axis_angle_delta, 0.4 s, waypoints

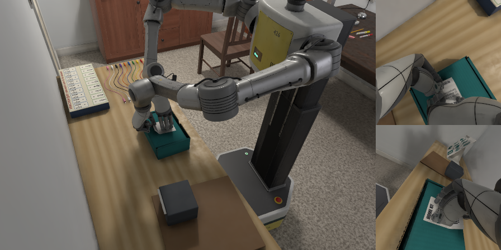R 530 -46 84, -8 1 -100, 9 100 0, 29, tips 15 28 134, 24 73 136, 6 73 134, -11 75 131. L 601 -40 102, -62 -20 -76, -76 -7 64, 0, tips 17 -43 133, 19 -57 136, 7 -48 68, -11 -47 60. Base. Camera 771 796 911, -27 -67 -69, -94 35 3

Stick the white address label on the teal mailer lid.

right position: -0.1 -0.1 -0.5; rotation: -0.34 0.94 -0.08 0.5; gripper: 3.0; thumb: 0.0 0.0 0.0; index: 0.0 0.0 0.0; middle: 0.0 0.2 0.3; ring: 0.0 0.0 0.0
left position: 0.9 0.1 2.3; rotation: -0.73 -0.55 -0.41 0.1; thumb: -0.1 0.4 0.0; index: -0.1 0.0 -0.1; middle: 0.0 0.0 0.0; ring: 0.0 0.0 0.0
base: 0.0 0.0 0.0
